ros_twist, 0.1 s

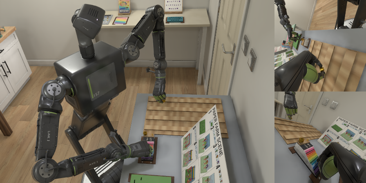R 330 32 42, -2 40 -92, 41 84 36, 0, tips 21 44 80, 17 48 125, 6 44 74, -10 40 66, -22 38 60. L 145 370 65, 29 25 -92, -20 96 20, 7, tips 15 -31 124, 15 -62 125, 7 -45 63, -10 -42 56, -22 -42 51. Base. Camera 914 -488 1069, -59 51 -63, 69 72 -7

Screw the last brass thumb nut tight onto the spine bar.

right_twist: {linear: {x: 0.000, y: 0.000, z: 0.000}, angular: {x: 0.00, y: 0.00, z: 0.00}}
right_gripper: {position: 0.000}
right_thumb: {thumb_x: 0.000, thumb_y: 0.000, thumb_z: 0.000}
right_index: {index_x: 0.000, index_y: 0.000, index_z: 0.000}
right_middle: {middle_x: 0.000, middle_y: 0.000, middle_z: 0.000}
right_ring: {ring_x: 0.000, ring_y: 0.000, ring_z: 0.000}
right_little: {little_x: 0.000, little_y: 0.000, little_z: 0.000}
left_twist: {linear: {x: 0.028, y: 0.008, z: -0.005}, angular: {x: 0.00, y: -0.47, z: 0.00}}
left_gripper: {position: 0.000}
left_thumb: {thumb_x: 0.000, thumb_y: 0.000, thumb_z: 0.000}
left_index: {index_x: 0.000, index_y: 0.000, index_z: 0.000}
left_middle: {middle_x: 0.000, middle_y: 0.000, middle_z: 0.000}
left_ring: {ring_x: 0.000, ring_y: 0.000, ring_z: 0.000}
left_little: {little_x: 0.000, little_y: 0.000, little_z: 0.000}
cmd_vel: {linear: {x: 0.000, y: 0.000}, angular: {z: 0.00}}
